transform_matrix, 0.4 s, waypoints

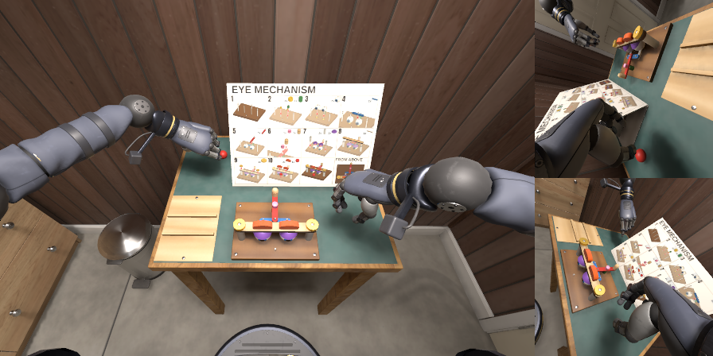R 387 -178 1016, -1 -1 -100, 77 64 -1, 24, tips 15 28 124, 24 66 125, 6 66 125, -10 40 65, -21 39 59. L 612 169 958, 43 -17 -89, 35 94 -1, 22, tips 15 -21 125, 15 -73 126, 6 -43 74, -10 -41 66, -22 -39 60. Base. Head 0 52. Camera 125 0 1473, 61 0 -79, 0 -100 0
right matrix: -0.641 0.768 -0.006 0.387 0.768 0.641 -0.013 -0.178 -0.006 -0.013 -1.000 1.016; gripper: 0.024; thumb: 0.015 0.028 0.124; index: 0.024 0.066 0.125; middle: 0.006 0.066 0.125; ring: -0.010 0.040 0.065; little: -0.021 0.039 0.059
left matrix: -0.830 0.353 0.431 0.612 0.310 0.936 -0.168 0.169 -0.463 -0.006 -0.887 0.958; gripper: 0.022; thumb: 0.015 -0.021 0.125; index: 0.015 -0.073 0.126; middle: 0.006 -0.043 0.074; ring: -0.010 -0.041 0.066; little: -0.022 -0.039 0.060
base: 0.000 0.000 0.000
head: 0.001 0.909

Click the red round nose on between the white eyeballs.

right matrix: -0.857 0.515 0.000 0.387 0.515 0.857 0.000 -0.245 0.000 0.000 -1.000 1.033; gripper: 0.025; little: -0.021 0.039 0.060
left matrix: -0.834 0.340 0.435 0.686 0.303 0.940 -0.154 0.157 -0.462 0.003 -0.887 0.921; gripper: 0.023; thumb: 0.015 -0.020 0.125; index: 0.016 -0.072 0.125; middle: 0.006 -0.044 0.073; ring: -0.010 -0.041 0.067; little: -0.021 -0.039 0.060
head: 0.000 0.907
